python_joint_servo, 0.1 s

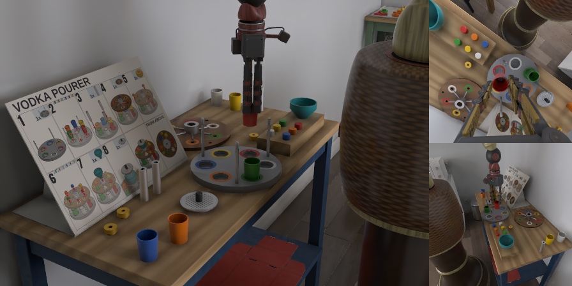R joints 7 12 45 107 1 16 -35, 441 -46 985, 0 0 -100, -47 88 1, 40. Torso joints 415. Camera 37 1176 1448, 35 -84 -41, -93 -38 -1
arm.servo_j([0.115, 0.214, 0.785, 1.866, 0.015, 0.278, -0.616])
arm.gripper.move(0.040)
torso.move(0.415)

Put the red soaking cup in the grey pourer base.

arm.servo_j([0.122, 0.297, 0.823, 1.813, -0.004, 0.211, -0.606])
arm.gripper.move(0.037)
